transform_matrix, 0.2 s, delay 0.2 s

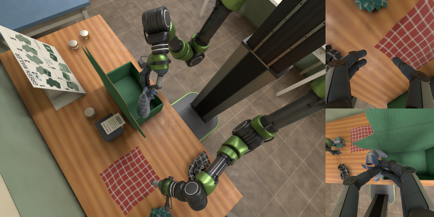R 475 -175 376, 47 16 -87, 4 -99 -16, 0, tips 0 -5 140, 12 8 144, -12 8 144. L 636 196 122, 9 0 -100, 64 -77 6, 59, tips 0 39 146, 12 -37 147, -12 -37 147. Base. Camera 650 44 934, -28 -19 -94, -79 60 12
right matrix: 0.884 0.040 0.466 0.475 -0.042 -0.986 0.163 -0.175 0.466 -0.164 -0.870 0.376; gripper: 0.000; thumb: 0.000 -0.005 0.140; index: 0.012 0.008 0.144; middle: -0.012 0.008 0.144
left matrix: 0.767 0.636 0.089 0.636 0.638 -0.770 0.000 0.196 0.068 0.057 -0.996 0.122; gripper: 0.059; thumb: 0.000 0.039 0.146; index: 0.012 -0.037 0.147; middle: -0.012 -0.037 0.147
base: 0.000 0.000 0.000

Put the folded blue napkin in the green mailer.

right matrix: 0.884 0.040 0.467 0.474 -0.042 -0.986 0.163 -0.174 0.466 -0.163 -0.869 0.376; thumb: 0.000 0.013 0.129; index: 0.012 -0.010 0.135; middle: -0.012 -0.009 0.136
left matrix: 0.767 0.636 0.088 0.633 0.638 -0.770 0.001 0.224 0.068 0.055 -0.996 0.121; gripper: 0.060; index: 0.012 -0.038 0.147; middle: -0.012 -0.038 0.147
base: 0.002 -0.022 0.000
